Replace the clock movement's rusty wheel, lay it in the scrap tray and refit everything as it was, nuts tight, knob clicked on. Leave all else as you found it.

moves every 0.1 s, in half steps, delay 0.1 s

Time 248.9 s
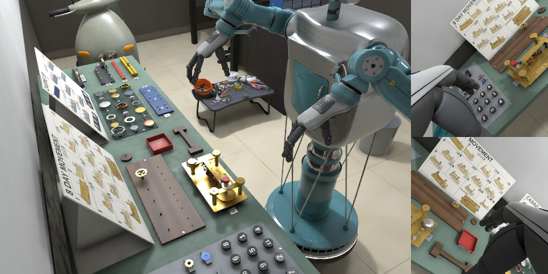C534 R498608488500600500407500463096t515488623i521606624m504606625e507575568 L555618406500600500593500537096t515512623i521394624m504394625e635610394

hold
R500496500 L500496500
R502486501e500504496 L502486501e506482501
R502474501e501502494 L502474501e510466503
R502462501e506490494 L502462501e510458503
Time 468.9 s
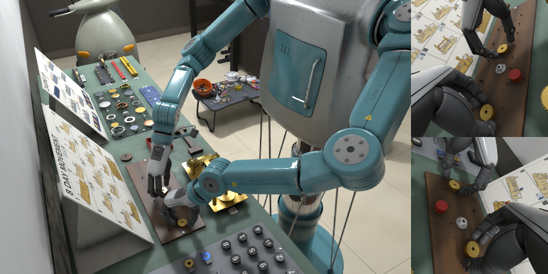C534 R460669427500600500465500406033t514523624i523570625m506571625e489600516 L476669396500600500596500472033t515477624i524429625m506429625e562593365

R500500500
Lt501500501
hold
R500500500500498500500t501506500i500495500m500495500 L500504500i500506500m500505500
Rm500490500 L500504500500498500500t501499500i500508500m500507500
Ri500495500m500493500 L502504501t501495499i500502499m500502499
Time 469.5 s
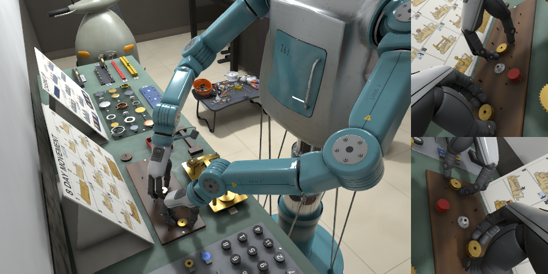C534 R460669427500600500466500406031t515524624i523570625m506570625e489600516 L476669396500600500596500472032t514477625i524430625m506430625e562593366

Rt500505500i500495500m500495500 Lt501489498i500502499m500503499
Ri500495500m500499500 L502504501500502500500t502485497i499503498m500504498
Rt500503499i500499499m500498499 Li499504499m500504499
Rt501507498i500498499m500496498 Lt501494499
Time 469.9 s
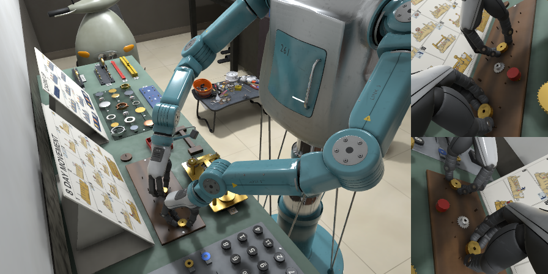C534 R460669427500600500466500406020t515529625i524563626m506563626e489600516 L476670396500600500596500472019t514469623i524435625m506435624e562594366

Lt501497500i500503500m500501500
Lt501497499
Rt500508498i499496499m500495499 Lt501495499m500502500
R501496498 L500496500i500504499m500503499e496492495
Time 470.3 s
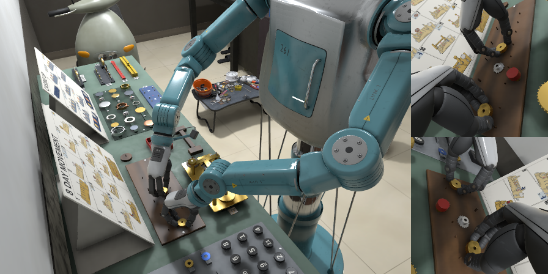C534 R460669427500600500466500406018t516530624i524564625m506563625e489600516 L476670396500600500596500472019t515469624i524435625m506436624e562594366

R501490498 L500490500t501494499
R498480499 L498480499
R497472501 L500472500t501493498i499504499
R499466502 L500464500
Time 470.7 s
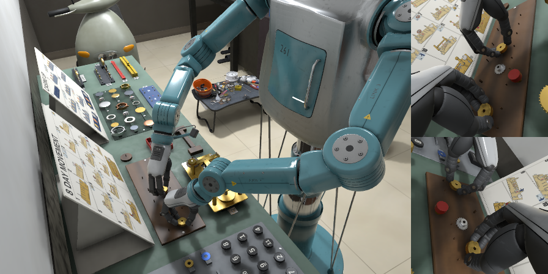C534 R460667427500600500466500406018t516530624i523563625m506562626e489600516 L476668396500600500596500472018t515469624i524436625m506436624e561592364

R499460502 L500460500i499505499m500503499
R500466500 L500466500
R500482500 L500482500t500493498
L500496500501500498500t500492498
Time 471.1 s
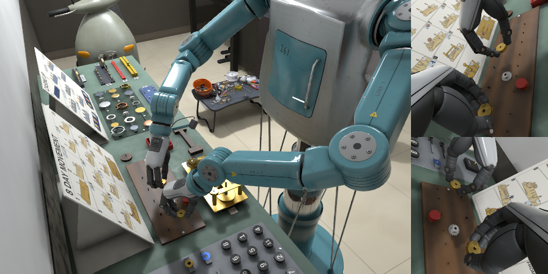C534 R460660427500600500466500406018t516530624i523563625m506562626e487597518 L476660396500600500596500472018t515468624i524436625m506436624e562589362

R500500500
Lt501492498i499505499m500504499
R500496500 L500496500t501491498
R502474501 L500476500i499506499
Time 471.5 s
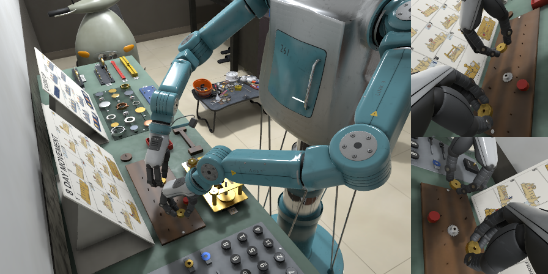C534 R460659427500600500466500406018t516530624i523563625m506562626e487597518 L476660396501600500596500472017t514468624i524436625m506436624e562589362

R505452503500498500500 L505454503
R524448514501484498500 L529448518i499506498
R543458525501472498500 L556454534
R555476533500464500500e489480544 L579472548
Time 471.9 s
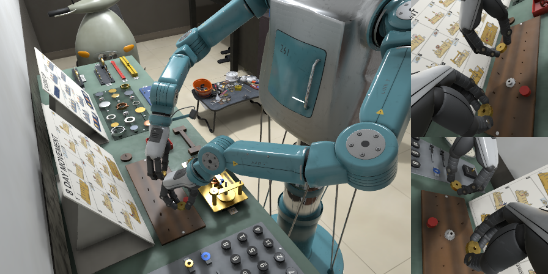C534 R462651428500600500470500405018t516530624i523563625m507562626e485595522 L479652398500600500596500472017t514468624i524436625m506437625e564586358

R558490536500460500500t500510497m500494497 L589490554
R558498536500460500500t500511497i500496499 L593500555
R560502537501460498500m499493497 L593502555e543516491
R560502537501460498500 L590500556
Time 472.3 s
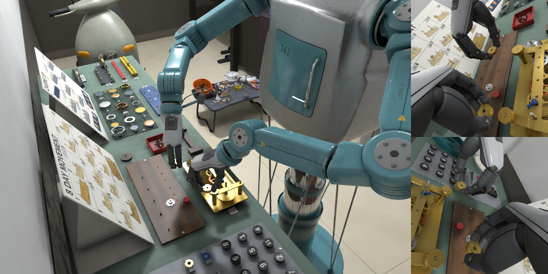C534 R474648436499600500497500400017t516530624i523563625m507562625e483592530 L497648408500600500596500472017t514468624i524436625m506437625e575589355

R558500536501462498500 L586502552
R558500536501462498500 L566514541t502490497
R558500536498460499500 L545522526
R558500536498460499500 L522516513
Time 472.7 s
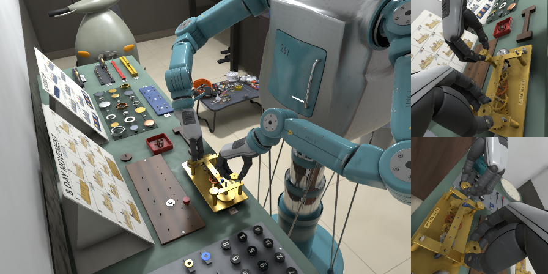C534 R487648443500600500526500403017t516530624i524563625m506562625e483591536 L514650419500600500596500472017t514468624i524436625m506437625e583593354

R556504534501462498500 L507506505
R547514530501468498500
R537522523501468498500
R520516514502440501500
